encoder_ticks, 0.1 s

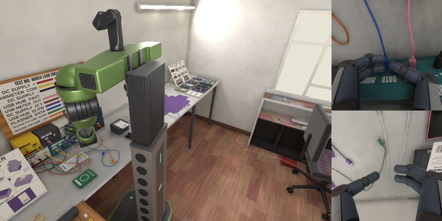R joints 53 -4 128 -30 -95 -139, 254 -540 963, 0 0 -100, 25 97 0, 28, tips 0 -23 129, 12 22 130, -12 22 130. L joints -38 28 64 -37 -93 -80, 559 -83 841, 5 -9 -99, 48 87 -5, 6, tips 0 13 128, 12 -11 131, -12 -9 132. Torso joints 663. Base. Camera -450 709 1757, 28 -82 -50, -94 -33 2
2647,1997,3506,1702,965,468,28,0,-23,129,12,22,130,-12,22,130,1610,2368,2775,1625,985,1133,6,0,13,128,12,-11,131,-12,-9,132,663,0,0,2048

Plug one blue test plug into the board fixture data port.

2647,1998,3506,1702,965,469,28,0,-23,129,12,23,130,-12,22,130,1609,2368,2778,1624,983,1133,0,0,8,125,12,-5,128,-12,0,127,663,0,0,2048
